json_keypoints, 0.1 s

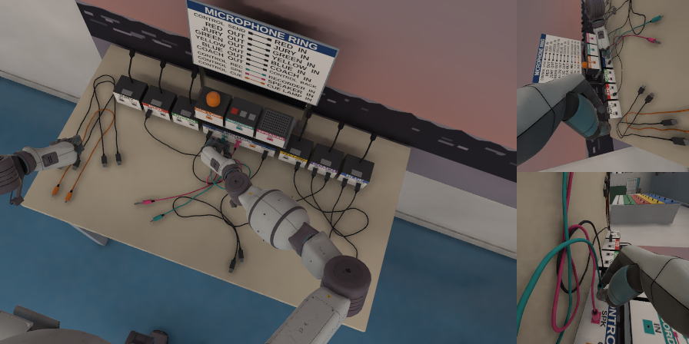R 788 54 44, 83 6 -55, 0 99 10, 0, tips 21 46 153, 24 72 156, 9 56 78. L 554 457 212, 62 36 -70, -51 86 -1, 12, tips 21 -35 154, 23 -81 155, 8 -54 93. Base. Camera 218 -181 1477, 34 5 -94, 34 -94 7
{"right": {"points": [688.0, 47.1, 110.3, 788.0, 44.2, 43.2, 787.9, 64.1, 45.2], "thumb": [20.9, 46.1, 153.0], "index": [23.8, 72.4, 155.8], "middle": [8.8, 55.7, 78.1]}, "left": {"points": [479.9, 413.4, 295.3, 546.3, 470.4, 211.6, 562.4, 443.2, 211.8], "thumb": [20.9, -35.5, 153.6], "index": [23.1, -80.8, 154.6], "middle": [8.3, -54.2, 92.6]}, "base": [0.0, 0.0, 0.000]}

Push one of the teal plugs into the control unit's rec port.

{"right": {"points": [692.9, 46.2, 109.1, 793.0, 43.2, 42.3, 793.0, 63.1, 44.3], "thumb": [24.9, 79.1, 138.0], "index": [30.8, 38.4, 139.8], "middle": [8.8, 55.2, 78.6]}, "left": {"points": [480.3, 413.5, 294.9, 546.6, 470.5, 211.2, 562.8, 443.2, 211.4], "thumb": [21.1, -35.5, 153.6], "index": [23.0, -80.6, 154.6], "middle": [8.1, -54.5, 92.1]}, "base": [0.1, 0.0, 0.000]}
